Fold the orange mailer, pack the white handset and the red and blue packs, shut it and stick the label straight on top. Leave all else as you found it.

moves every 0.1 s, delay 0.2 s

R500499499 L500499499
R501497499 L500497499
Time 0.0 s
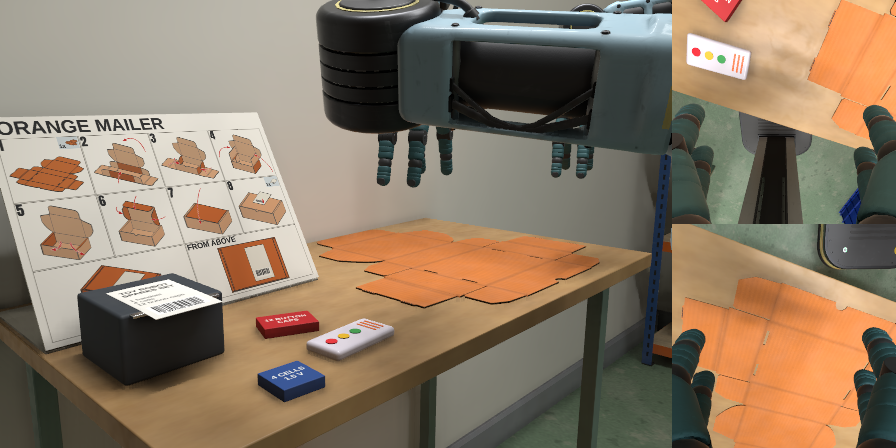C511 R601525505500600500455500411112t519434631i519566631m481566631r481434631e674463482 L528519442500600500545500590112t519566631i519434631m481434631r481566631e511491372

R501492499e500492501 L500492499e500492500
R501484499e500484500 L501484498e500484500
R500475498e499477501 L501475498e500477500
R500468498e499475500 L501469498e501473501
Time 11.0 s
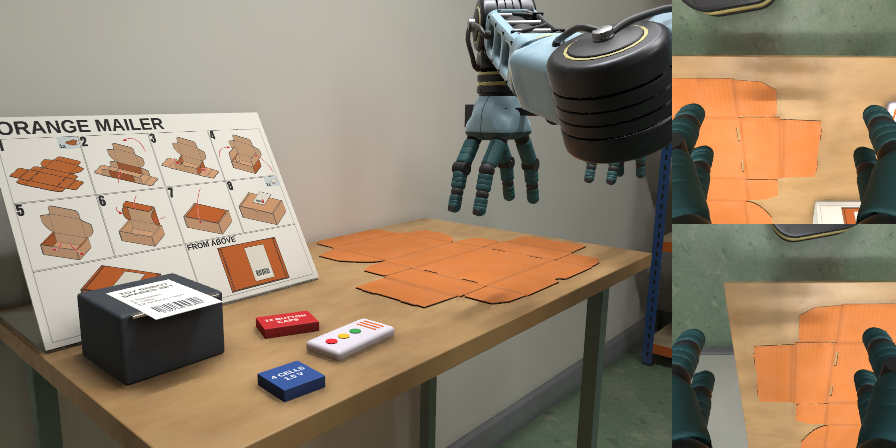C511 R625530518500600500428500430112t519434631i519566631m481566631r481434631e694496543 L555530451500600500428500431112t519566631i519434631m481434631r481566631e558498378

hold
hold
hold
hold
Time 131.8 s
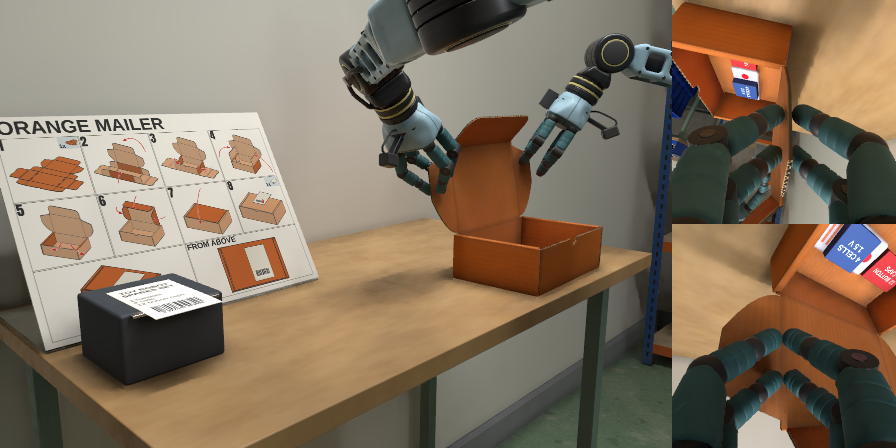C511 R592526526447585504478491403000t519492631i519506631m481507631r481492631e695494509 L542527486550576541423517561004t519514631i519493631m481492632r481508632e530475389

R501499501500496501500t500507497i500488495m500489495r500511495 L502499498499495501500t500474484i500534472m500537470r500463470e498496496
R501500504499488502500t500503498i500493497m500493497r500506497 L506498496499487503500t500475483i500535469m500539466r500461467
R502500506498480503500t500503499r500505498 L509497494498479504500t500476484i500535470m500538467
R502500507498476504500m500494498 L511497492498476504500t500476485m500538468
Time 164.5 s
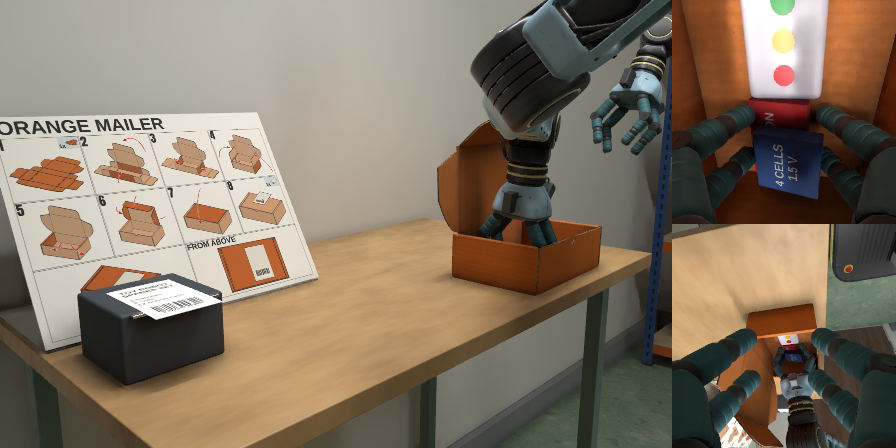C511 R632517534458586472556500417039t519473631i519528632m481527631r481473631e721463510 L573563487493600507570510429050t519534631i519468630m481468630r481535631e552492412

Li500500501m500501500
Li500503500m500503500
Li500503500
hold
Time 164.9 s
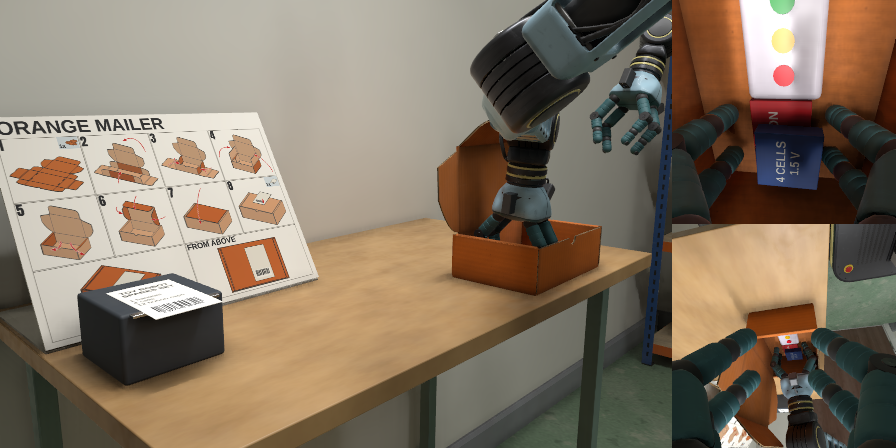C511 R632517534458586472556500417039t519473631i519528632m481527631r481473631e721463510 L572563487493600507570510429062t519538631i519459631m481460631r481538631e552492412

Lm500501500
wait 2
R493499499500499501500 L501481497t500489500i500511500m500511500r500489500
R485499501499499502500 L502463496t500492499i500512499m500512499r500488499e487487500
R478499502498498503500 L502449495500501500500t500497500i500504500m500504500r500496500
R476499502498498503500 L501447494500504500500t500497500i500504500m500504500r500496500
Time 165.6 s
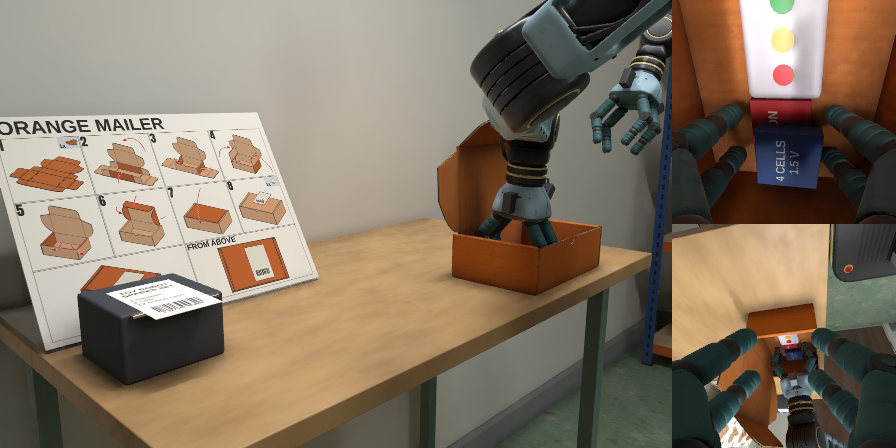C511 R632518534458586472556500417039t519473631i519528632m481527631r481473631e720463510 L573562487493600507570510429056t519536631i519463631m481463631r481537631e552492412

R475499501498498503500 L497455489499515500500t500488498i500517496m500517496r500483496
R476499501498499503500 L492464484499527500500t500497500i500503500m500503500r500497500
R476498501498499503500 L486475478499540500500t500491498i500514497m500514497r500486497
R476498501498499503500 L482480476499548500500t500504502i500494502m500494502r500506502
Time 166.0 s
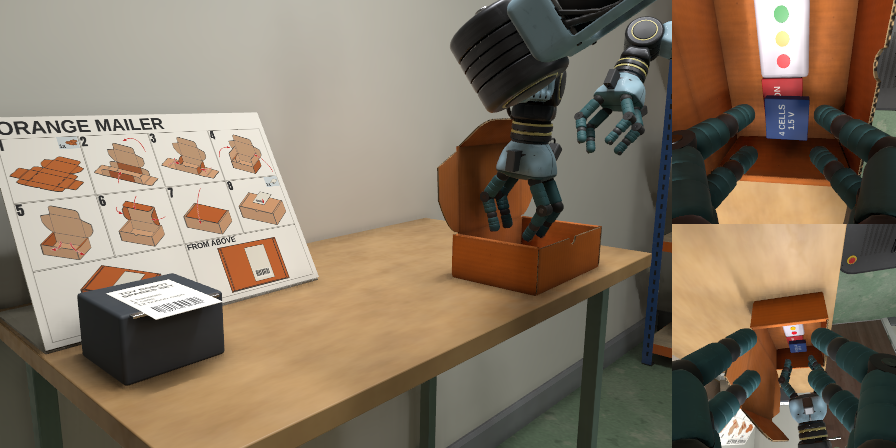C511 R624517535456584468558499418039t519473631i519528632m481527631r481473631e713473512 L573545486494599508566510425037t519527630i519474630m481474630r481526631e546487411

R476499502498499503500 L480483474499552500500t500504501
R476499502498499503500 L480484474500553500500t500505501e477480474
R476499503498499503500 L480485475500553502500
R477499502499498503500 L479485477501553504500i500498500r500502500
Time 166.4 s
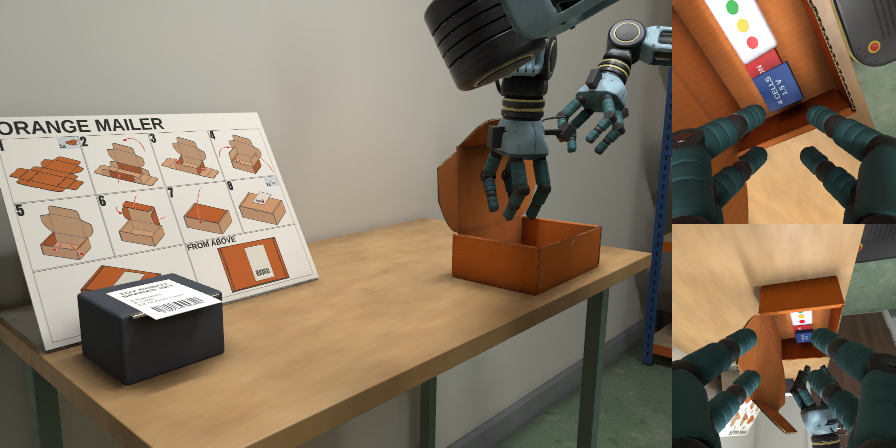C511 R616517536454582465559499419039t519473631i519528632m481527631r481473631e705480514 L568537478498600510520510403032t519525631i519477631m481477631r481523631e537481403

R477498502499499503500 L477484480504552507500
R477499502499499503500 L475483484507551510500
R476498502498499503500 L473484486510550513500
R477499501498498502500 L472484489512549515500
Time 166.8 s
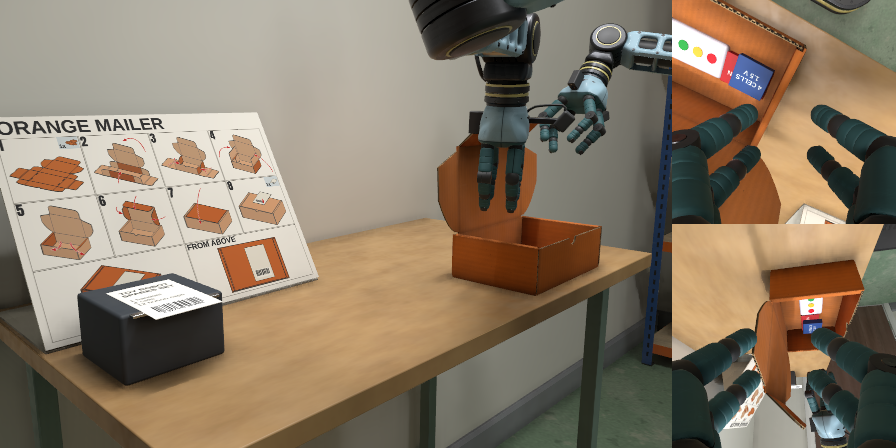C511 R607517538452579462561499421039t519473631i519528632m481527631r481473631e697484516 L561532471501599512459511410038t519527631i519473631m481473631r481527631e531475394

R484498501 L472484491514548516500
R492499500500500501500 L472484493516548516500
L474484497517548513500e496482459
L477484502517548509500e499486466
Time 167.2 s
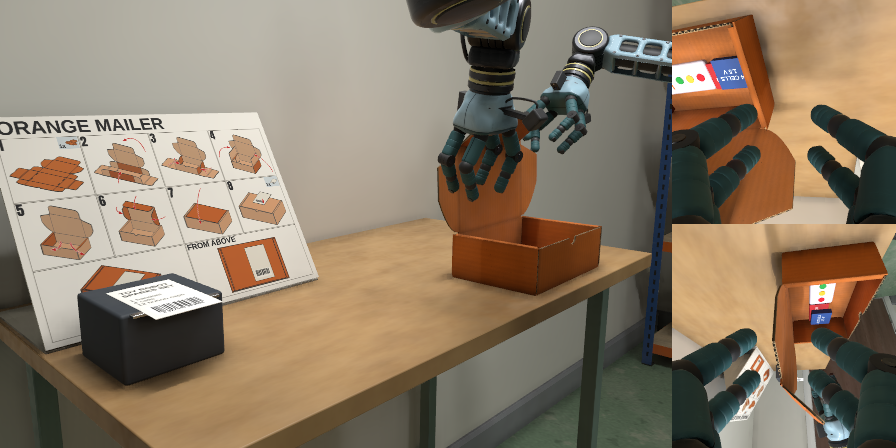C511 R600517539451577459562498422039t519473631i519528632m481527631r481473631e688486517 L551527468496596527414510450038t519527631i519473631m481473631r481527631e527469381

L481485511518549504500e500491478
L483486518518549500500
L485487524518549497500
L486487525518547495500
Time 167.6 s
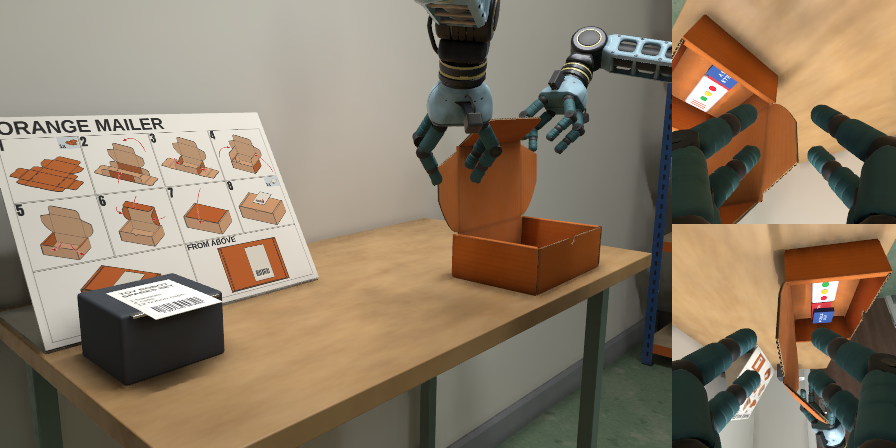C511 R599516539450577460562499422039t519473631i519528632m481527631r481473631e688486517 L543521469507589545400504506039t519527631i519473631m481473631r481527631e526465369

L492490518514533496500
L497494509509518498500
hold
L501499499501501500500
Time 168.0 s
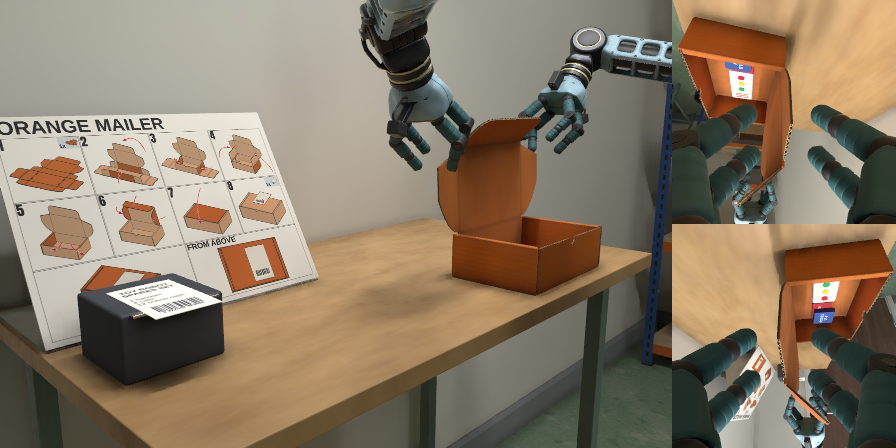C511 R599517539450577460562499421039t519473631i519528632m481527631r481473631e688486517 L539517477537578550418503557039t519527631i519473631m481473631r481528631e526467373

hold
hold
hold
hold
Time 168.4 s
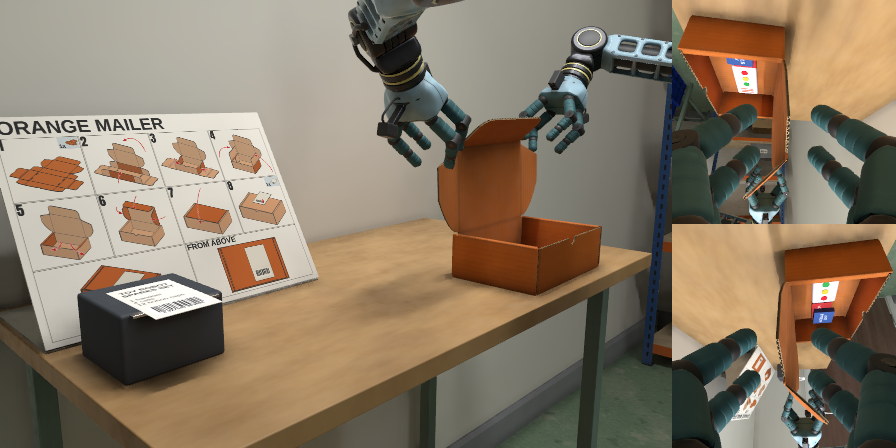C511 R599517539450577460562499422039t519473631i519528632m481527631r481473631e688486517 L539516478540576550421501561039t519527631i519473631m481473631r481528631e526468374

hold
L501500498
hold
L501500499
hold
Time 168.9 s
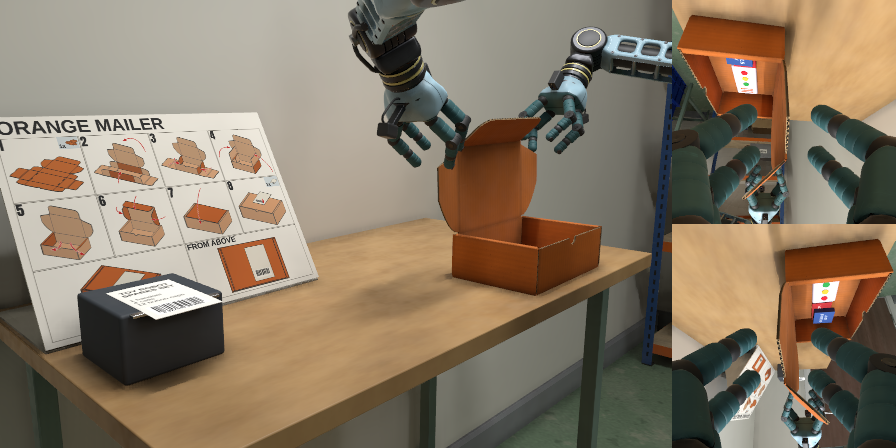C511 R599517539450577460562499422039t519473631i519528632m481527631r481473631e688486517 L539517478540576550421501561039t519527631i519473631m481473631r481527631e526468374

hold
R496504497499499499500t500505500i500494500m500495500r500510500 L503504503499501499500t500490500i500505500m500505500r500495500
R492509495498499498500 L505510507498501498500
R490513493498499498500t500506500i500494500m500495500r500505500 L507514509497501498500t500495500i500505500m500505500r500495500
R490515492t500506500i500494500m500495500r500504500 L507515510t500497500i500505500m500505500r500495500
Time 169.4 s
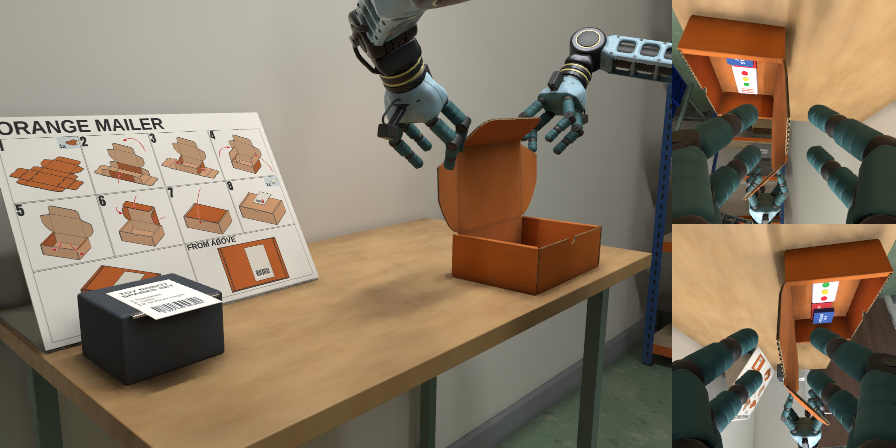C511 R598517538451577459562498422034t519475631i519525632m481525631r481477631e688486517 L540517478541576550421502562032t519522631i519475631m481475631r481525631e526468374

R491515491499500499500t500505500i500495500m500495500 L508514509i500505500m500505500r500495500
R492515490t500503499i500495499m500495499r500505499 L509514509500500500500t500498499i500504499m500504499r500496499
R492514489t500510496i500485494m500485495r500515494 L509514508t500490497i500514495m500514495r500486495
R492514489t500501500i500499500m500498500r500501500 L509514508t500497500i500505499m500505499r500495499
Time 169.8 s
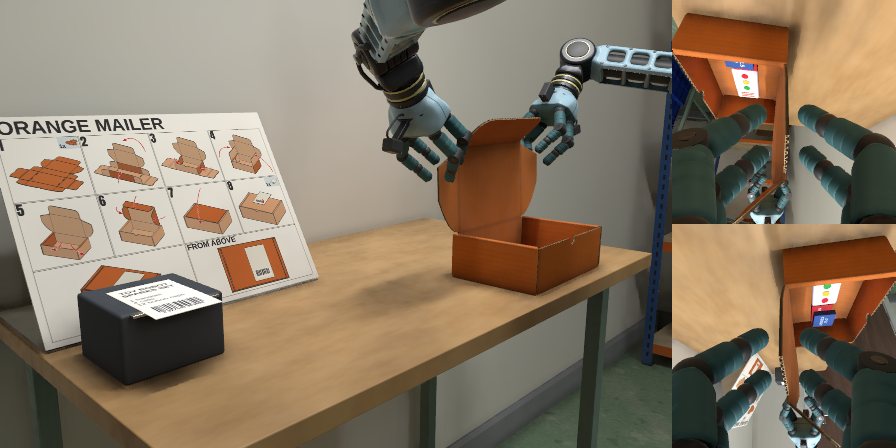C511 R595523536453577457563495422021t519482631i519519632m481519631r481482631e684488516 L542523482543577548422505562021t519517631i519480631m481481631r481520631e527470379

R495510493r500496501 L506510505t500494498i500511496m500511496r500489496
R497505496 Lt500505501i500495502m500495502r500505502
Ri500503501m500503501r500496501 Lt500505501
Li500493503r500507503
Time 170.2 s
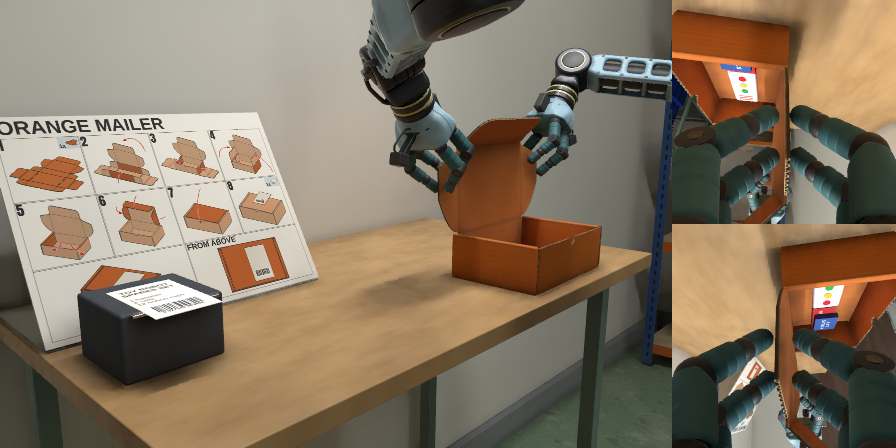C511 R592527533453577457563495422015t519484631i519515631m481515630r481485630e682490515 L544527485543577548422505562005t519511629i519490628m481490628r481510628e528473383

hold
R501499499
hold
Rt500505500i500495500m500495500r500504500 Lt500496500i500505500m500504500r500495500
hold
Rt500505500i500495500m500495500r500504500 Lt500496500i500505500r500495500
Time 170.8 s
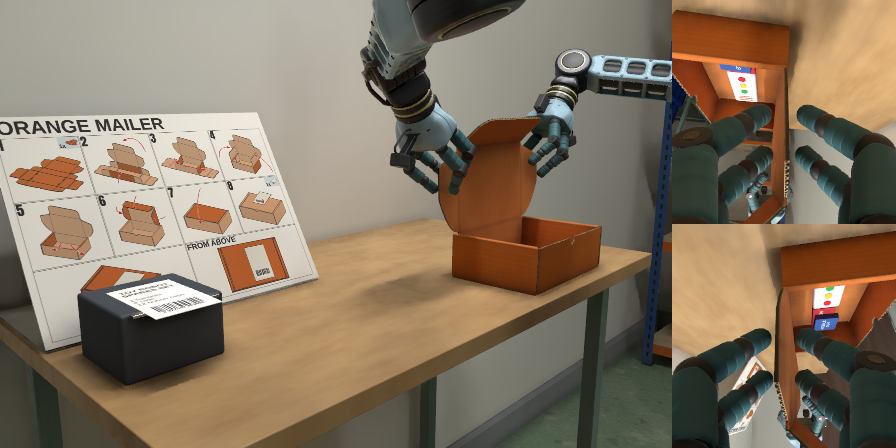C511 R592527533453577457563495422017t519483631i519517631m481517631r481483631e682490515 L544527484543577548422505562018t519517631i519483631m481484631r481517631e528473383

Rt500505500i500495500m500495500r500504500 Lt500496500i500505500m500504500r500495500
Rt500505500i500495500m500495500r500504500 Lt500496500i500505500m500504500r500495500
Rt500505500i500495500m500495500r500504500 Lt500496500i500505500m500504500r500495500
Rt500499500i500495500m500499500r500504500 Lt500496500i500505500m500504500r500497500
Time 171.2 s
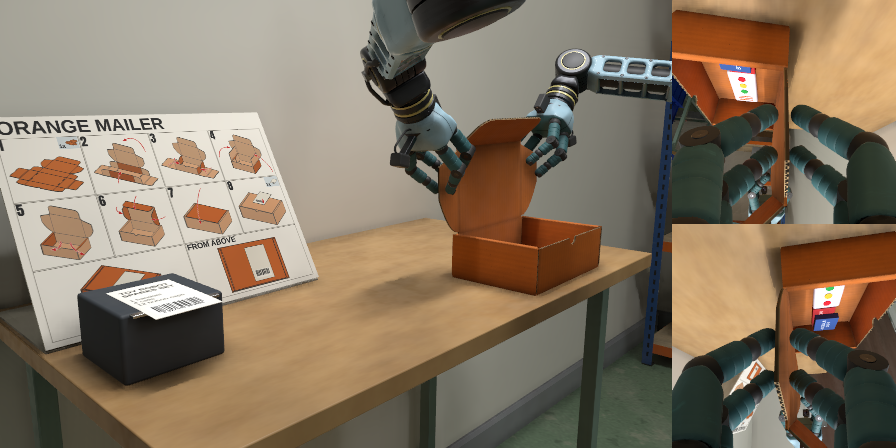C511 R592527533453577457563495422006t519489631i519511631m481511631r481487631e682490515 L544527484543577548422505562007t519512631i519489631m481488631r481512631e528473383

Ri500499500m500500499r500504501 Lt500496501i500502500m500504501r500500499
Rr500504500 Lt500501500i500500499m500504500r500500499
Rt500507497i500491496m500491496r500507497 Lt500495498i500510496m500507497r500490496
Rt500519491i500474485m500474486r500523486 Lt500483490i500527484m500523485r500473485
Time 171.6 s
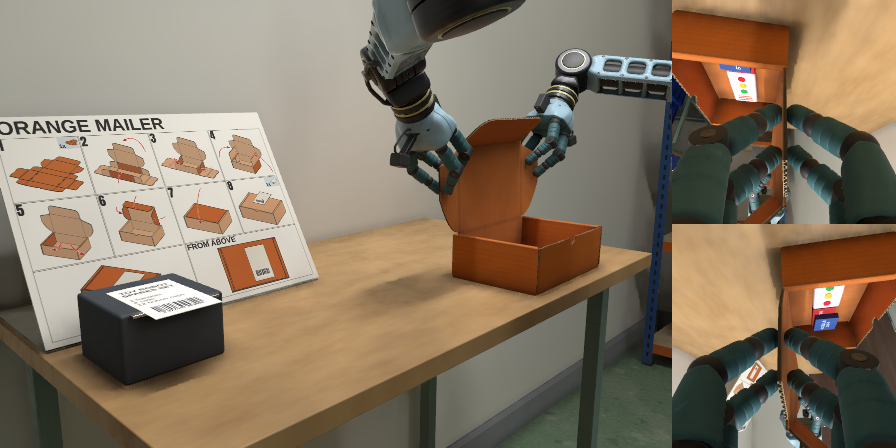C511 R592527533453577457563495422002t519490632i519507632m481510631r481492631e683490515 L544527484543577548422505562000t519508631i519492632m481492631r481509632e528473383

Rt500527484i500462471m500462473r500535472 Lt500474483i500538471m500535472r500461472
R502499497501504500500t500528481i500460466m500460468r500538468 L502499498500495500500t500472481i500540466m500538468r500459467
R504499494501513500500 L505499496500487501500
R506499491501520500500r500537468 L508499495500480501500e497492484
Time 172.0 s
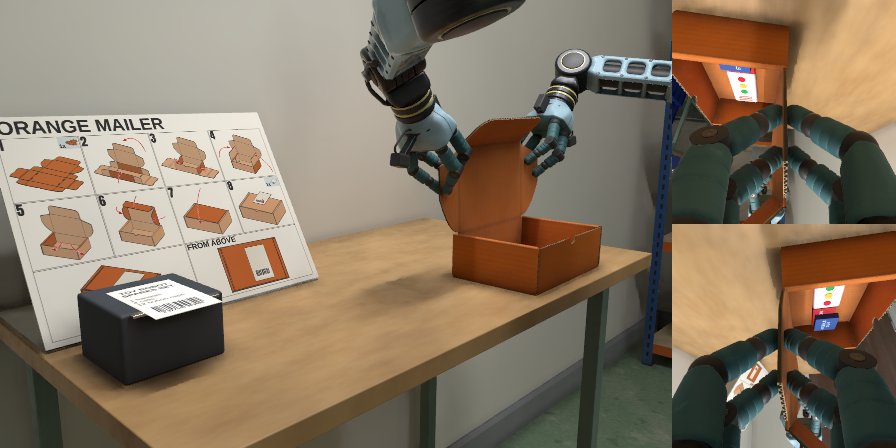C511 R592527533453577457563495422000t519493630i519505631m481507630r481494630e682490515 L544527485543577548422505562000t519507630i519494631m481494630r481507631e528473383

R507499489501525500500 L510499494500476502500
R507499488501526500500 L511499494500475501500
R505499489501526500500 L511499495500475501500
R504499489501526501500 L511499496501474501500
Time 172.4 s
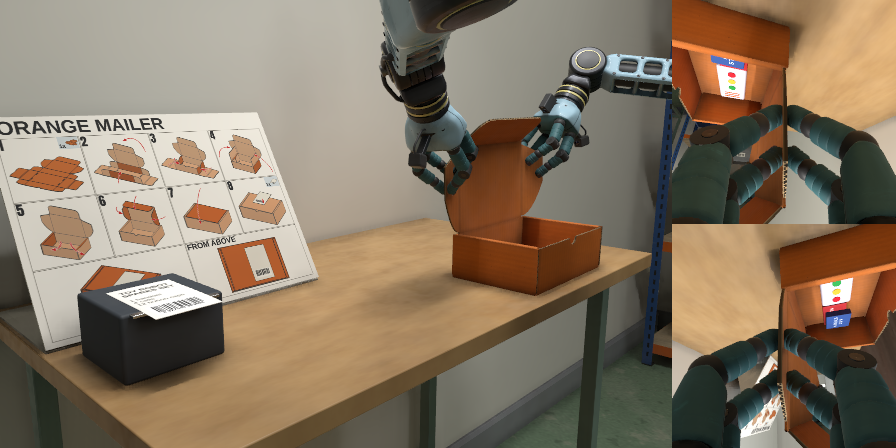C511 R593527531446578468547496412000t519493630i519505631m481507630r481494630e691491513 L546527484531578555411504546000t519506630i519494631m481494630r481506630e527471378

R503499488502526501500 L512499497501474501500
R503499487502526502500 L512500497502474501500
R502500487502525502500 L512500498502474501500
R501500487501525502500 L512500499502474502500
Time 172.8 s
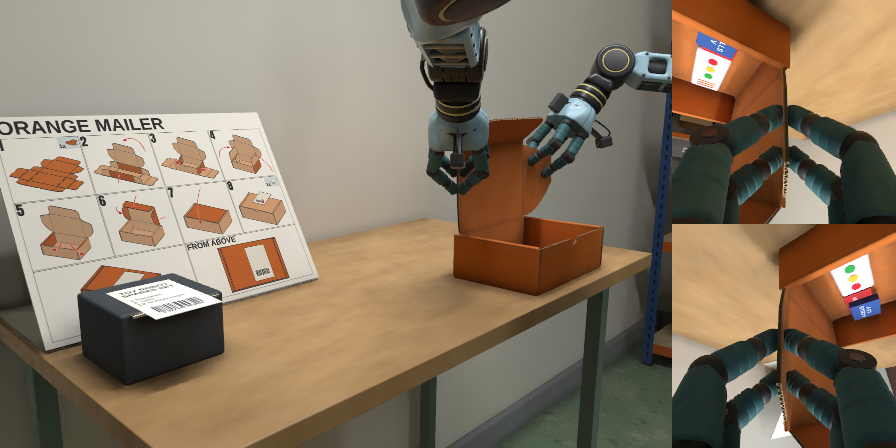C511 R595527528439578488517498402000t519493630i519505631m481507630r481494630e701490510 L549527482512578562402502517000t519506630i519494630m481494630r481506630e527471375

R501500487501525502500 L512500500502474502500
R500501487501526503500 L512500501502474502500
R499501487502526503500 L512500501503474502500
R498501487502526503500 L512500501503474502500
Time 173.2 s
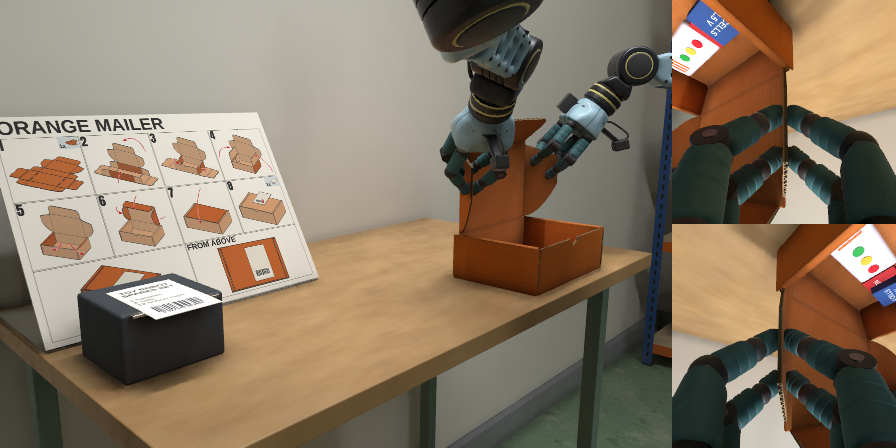C511 R596527525437577508487500401000t519493630i519505631m481506630r481494630e705491506 L552527482492577563401500487000t519506630i519494630m481494630r481506631e529476376

R498501487502526503500 L512500501504474502500
R497501487502526504500 L513501502504474502500
R497502487502526505500 L513502503505474502500e518521531
R496502486502525505500 L513502504505475502500
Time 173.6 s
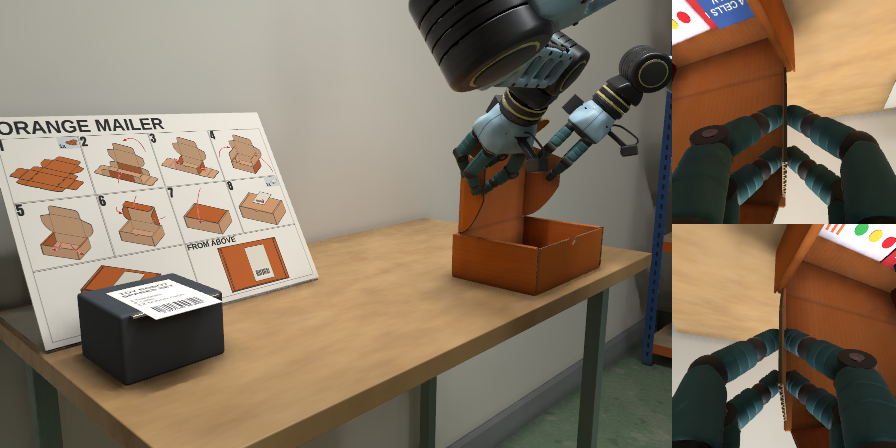C511 R595527522439575527461501408000t519493630i519505631m481506630r481494630e704499499 L555528482473575561408499461000t519506630i519494630m481494630r481507631e533483383

R495503486503525505500 L514502504505475502500
R495502488502521505500 L512501504504479502500
R497501491502513503500 L509501502
L505500501501495501500
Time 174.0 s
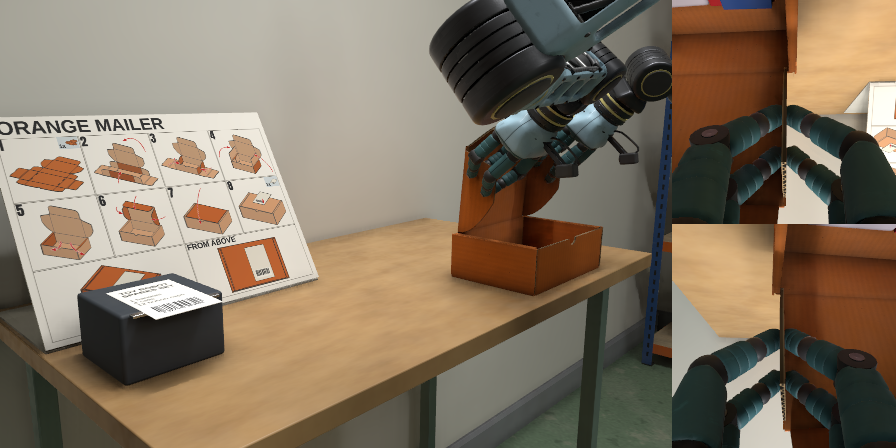C511 R594528518447570548432500426000t519493630i519505631m481505630r481493630e697508490 L559528483452570553426500432000t519506630i519494631m481495630r481507631e539490393

R499501496
Rt500526483i500461466m500464470
hold
R500504494503499502500 L506503499502501503500
